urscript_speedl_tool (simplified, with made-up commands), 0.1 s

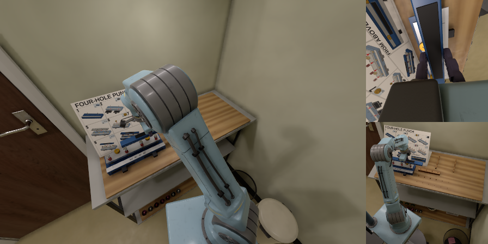R -177 493 438, 8 100 4, 52 -1 -86, 30. Head -12 45. Camera 642, 0 71 71, 100 0 0

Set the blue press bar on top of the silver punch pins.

speedl(in_tool([-0.215, 0.022, -0.047, 0.01, 0.01, -0.03]), a=5)
rq_move(254)
set_head([0.00, 0.00])
